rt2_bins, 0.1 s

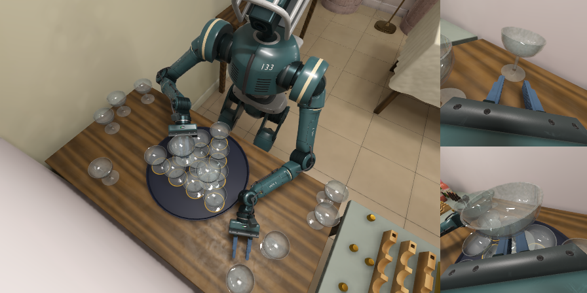R 498 -59 181, 73 58 -37, 63 -78 1, 9. L 664 313 41, 84 39 -37, 42 -91 0, 38. Base. Camera 780 261 937, -45 -26 -86, -55 84 3

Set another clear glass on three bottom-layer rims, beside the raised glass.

0 128 129 127 127 128 129 240 129 129 128 128 128 128 167 128 128 128
